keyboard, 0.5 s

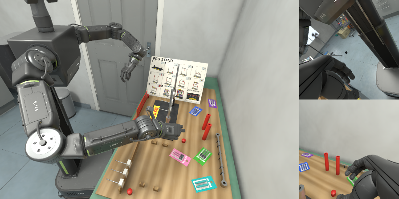R 127 515 463, 20 77 61, 98 -13 -15, 40, tips 13 13 104, 20 65 106, 5 66 105, -8 34 55, -18 33 50. L -134 494 859, -6 100 -7, 67 9 73, 21, tips 12 -23 105, 20 -57 106, 5 -57 105, -8 -34 55, -18 -33 50. Base. Camera 706, 2 60 80, 100 -4 0

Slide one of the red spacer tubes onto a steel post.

L> x1 B 12 -100 13.5
